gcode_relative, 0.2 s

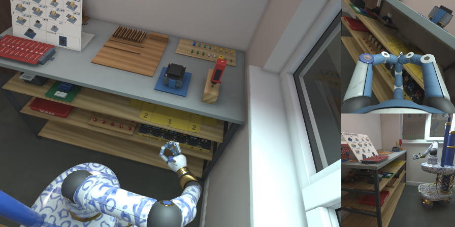R 388 -251 748, 78 63 -5, 63 -78 1, 1, tips 0 -10 132, 6 5 132, -6 5 133. Base. Camera -126 -290 1628, 63 6 -78, 22 -97 10

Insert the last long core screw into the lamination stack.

G91 G1 X0.0 Y-0.1 Z17.6 A0.0 B0.0 C0.0 S0.0
